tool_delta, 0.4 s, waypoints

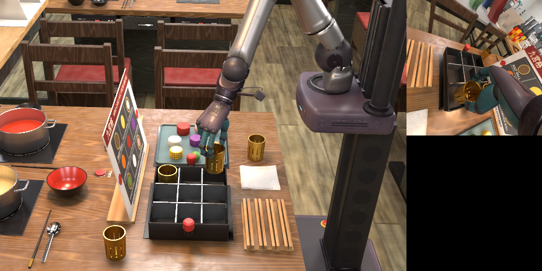R 60 897 1344, 0 100 1, -57 1 -82, 51, tips 15 13 124, 24 79 126, 7 79 125, -10 43 56, -22 42 51. Base. Camera 1060, 2 54 84, 100 -3 0

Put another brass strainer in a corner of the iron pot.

R504503515500500500486t501510499i499495500m500496499r500500500l501499501 B500500500
